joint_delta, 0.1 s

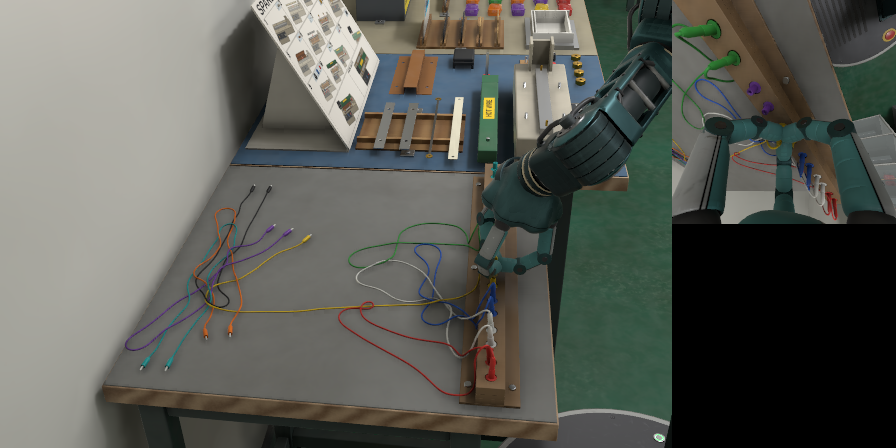R joints -61 -18 98 -45 -97 -52, 256 92 35, 25 -1 -97, -47 87 -13, 0, tips 0 -9 134, 4 2 134, -9 5 135. Torso joints 833. Base. Camera 289 978 677, 16 -83 -54, -99 -16 -6

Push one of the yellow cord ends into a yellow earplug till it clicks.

R525506504512505464502t500499500i501500500m499500500 B500500500
